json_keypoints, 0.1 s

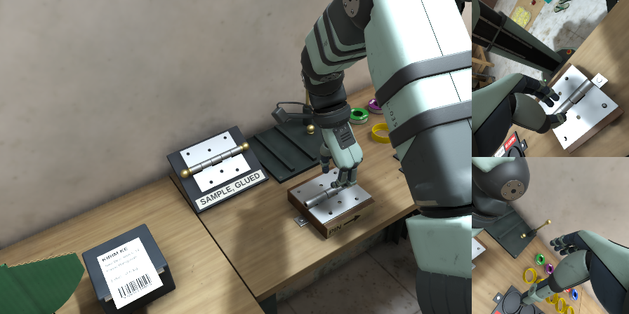R 449 -64 257, 0 0 -100, 100 0 0, 81, tips 13 -10 103, 18 89 104, 3 90 105, -11 90 102. L 440 76 82, 28 -2 -96, 96 3 28, 20, tips 12 -23 104, 19 -55 106, 5 -55 105, -8 -36 50. Base. Camera -7 477 646, 69 -32 -65, -50 -86 -10
{"right": {"points": [449.6, -64.2, 377.3, 399.1, -64.2, 257.4, 499.7, -64.2, 257.2], "thumb": [12.5, -10.3, 103.3], "index": [17.8, 89.0, 104.3], "middle": [3.3, 89.6, 105.3], "ring": [-10.5, 89.9, 102.2]}, "left": {"points": [406.3, 78.4, 197.0, 459.2, 77.1, 87.5, 421.1, 75.8, 76.3], "thumb": [12.2, -22.9, 104.0], "index": [19.3, -55.4, 105.6], "middle": [4.8, -55.0, 105.1], "ring": [-8.3, -35.6, 49.6]}, "base": [0.0, 0.0, 0.000]}

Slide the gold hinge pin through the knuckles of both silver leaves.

{"right": {"points": [449.6, -63.7, 377.3, 399.2, -63.8, 257.3, 499.8, -63.8, 257.2]}, "left": {"points": [414.6, 80.1, 219.8, 477.5, 70.2, 116.0, 438.8, 64.2, 101.5], "thumb": [12.3, -21.9, 104.0], "index": [19.6, -56.8, 105.6], "middle": [4.9, -56.0, 105.1], "ring": [-8.3, -34.6, 53.6]}}
